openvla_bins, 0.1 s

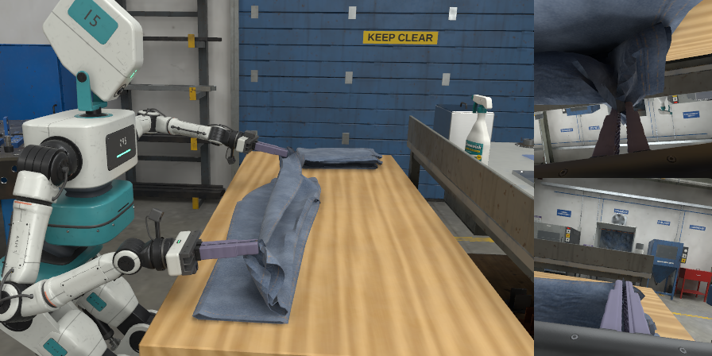R -30 142 1021, 99 -9 -7, -5 26 -97, 4. L 64 -92 1792, 95 25 -17, 23 -25 94, 10. Base. Camera 517, 1 -97 -26

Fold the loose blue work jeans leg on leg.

122 130 129 128 129 127 5 124 131 129 128 129 127 10 128 128 128
